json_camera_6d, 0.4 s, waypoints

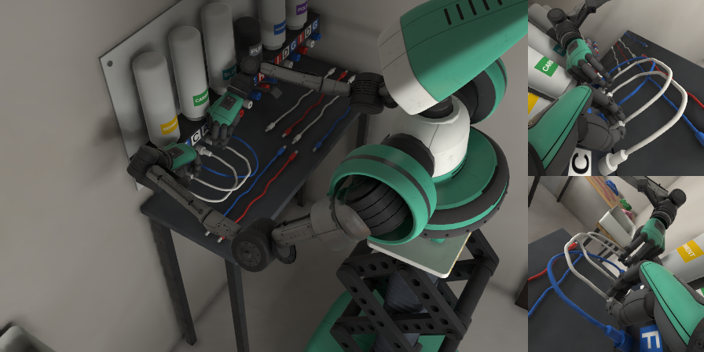R -114 -94 1608, -19 75 63, -50 48 -72, 6, tips 16 37 124, 24 57 126, 6 58 126, -11 43 55, -22 42 51. L -194 -4 1530, 6 49 87, -56 73 -38, 6, tips 15 -36 124, 24 -57 125, 6 -59 124, -10 -43 56, -22 -42 51. Base. Camera 1241, -3 -68 -73
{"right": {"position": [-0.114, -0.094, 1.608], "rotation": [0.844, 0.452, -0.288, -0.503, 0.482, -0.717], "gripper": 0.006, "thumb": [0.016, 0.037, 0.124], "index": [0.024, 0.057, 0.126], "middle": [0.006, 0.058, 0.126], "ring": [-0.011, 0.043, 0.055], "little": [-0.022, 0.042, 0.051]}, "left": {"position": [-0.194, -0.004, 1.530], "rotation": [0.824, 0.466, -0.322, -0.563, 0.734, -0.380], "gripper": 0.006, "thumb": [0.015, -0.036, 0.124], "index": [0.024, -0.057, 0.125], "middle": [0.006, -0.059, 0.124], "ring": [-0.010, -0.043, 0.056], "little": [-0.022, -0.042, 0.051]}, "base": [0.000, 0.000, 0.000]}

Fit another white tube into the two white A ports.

{"right": {"position": [-0.121, -0.098, 1.614], "rotation": [0.842, 0.456, -0.289, -0.507, 0.482, -0.715], "gripper": 0.000, "thumb": [0.017, 0.058, 0.116], "index": [0.022, 0.046, 0.122], "middle": [0.005, 0.046, 0.120], "ring": [-0.011, 0.044, 0.055], "little": [-0.022, 0.042, 0.051]}, "left": {"position": [-0.202, -0.006, 1.534], "rotation": [0.826, 0.465, -0.319, -0.561, 0.735, -0.382], "gripper": 0.000, "thumb": [0.017, -0.056, 0.116], "index": [0.022, -0.047, 0.122], "middle": [0.006, -0.051, 0.121], "ring": [-0.010, -0.044, 0.056], "little": [-0.021, -0.041, 0.051]}, "base": [0.000, 0.000, 0.000]}
